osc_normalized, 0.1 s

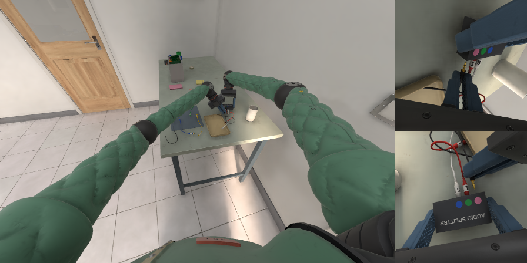R 935 -349 36, -57 9 -82, 16 99 0, 80. L 879 -306 36, -27 -59 -76, -13 -76 63, 7. Camera 148 -16 619, 69 -9 -72, -14 -99 0

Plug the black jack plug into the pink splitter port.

[-0.001, -0.002, 0.000, 0.000, 0.000, 0.000, -0.26, 0.017, -0.001, -0.001, 0.000, 0.000, 0.000, 1.00]
